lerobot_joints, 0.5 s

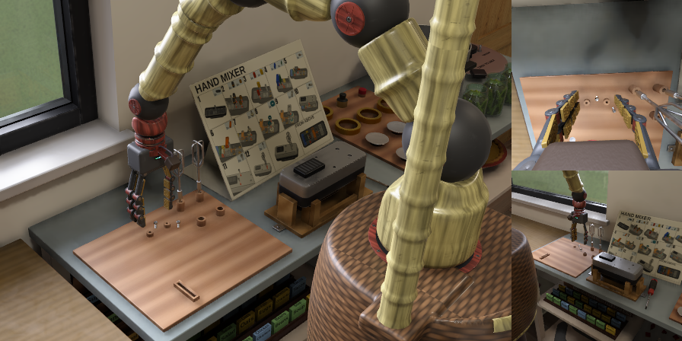R joints -2 44 35 68 0 32 6, 677 26 62, 0 0 -100, -7 -100 0, 74. Torso joints 377. Base. Camera -334 888 1038, 53 -64 -55, -75 -66 5
{"j1.pos": -2.2, "j2.pos": 44.4, "j3.pos": 34.8, "j4.pos": 68.3, "j5.pos": 0.1, "j6.pos": 32.1, "j7.pos": 6.0, "grip.pos": 56, "t1.pos": 377.4, "forward.pos": 0.0, "left.pos": 0.0, "turn_left.pos": 0.0}

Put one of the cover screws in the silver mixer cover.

{"j1.pos": -2.2, "j2.pos": 46.6, "j3.pos": 34.9, "j4.pos": 66.9, "j5.pos": 0.0, "j6.pos": 31.4, "j7.pos": 6.2, "grip.pos": 19, "t1.pos": 377.4, "forward.pos": 0.1, "left.pos": -0.1, "turn_left.pos": 0.0}
